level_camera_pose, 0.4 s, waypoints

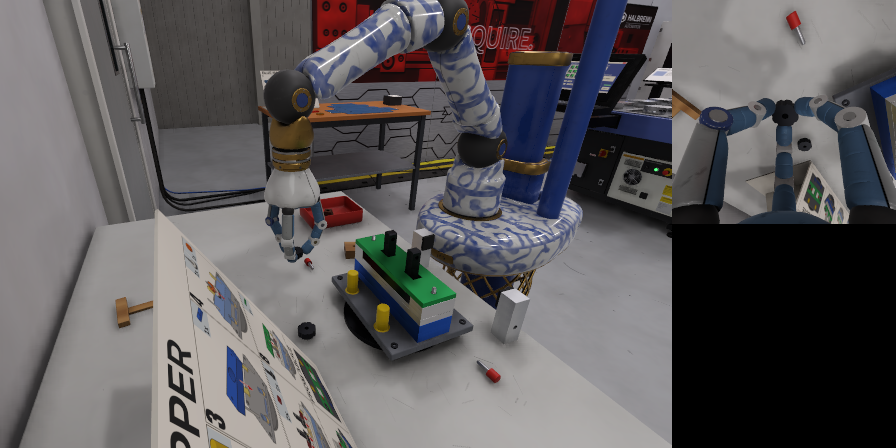R -69 310 539, -1 100 0, 82 1 -57, 23, tips 0 -19 147, 18 10 147, -17 10 147. Base. Camera 394, 1 44 90, 100 -2 0
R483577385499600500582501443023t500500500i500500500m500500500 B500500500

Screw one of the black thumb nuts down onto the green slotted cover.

R497561385500600500584500445008t500504498i493496497m507496497
